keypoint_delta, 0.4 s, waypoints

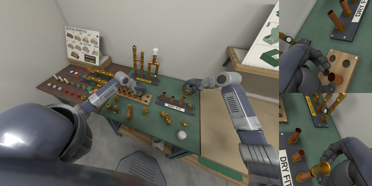R 320 482 398, -1 100 0, -40 0 92, 21, tips 15 29 124, 23 66 125, 6 66 124, -10 43 56, -22 42 51. L 6 565 442, 0 100 0, -86 0 -51, 31, tips 15 -24 124, 24 -70 126, 6 -70 125, -10 -40 66, -22 -40 59. Base. Head 22 51. Camera 1445, 0 78 63, 100 0 0

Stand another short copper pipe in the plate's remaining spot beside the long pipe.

R504508502488500510500500483t502517495i499491497m500492497r500499500l501499501 L500511499504500504497500498t500500500m500500500r500500500l500500500 B500501500 E497500
